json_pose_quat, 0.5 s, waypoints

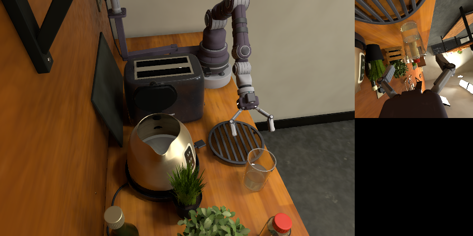R 442 3 130, 83 -1 -55, 4 100 4, 92. Camera 859 -257 662, -69 9 -72, 14 99 -2
{"arm": {"position": [0.442, 0.003, 0.130], "rotation": [0.473, 0.024, 0.881, 0.008], "gripper": 0.092}}

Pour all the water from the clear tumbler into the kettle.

{"arm": {"position": [0.445, 0.003, 0.124], "rotation": [0.499, 0.000, 0.867, 0.001]}}
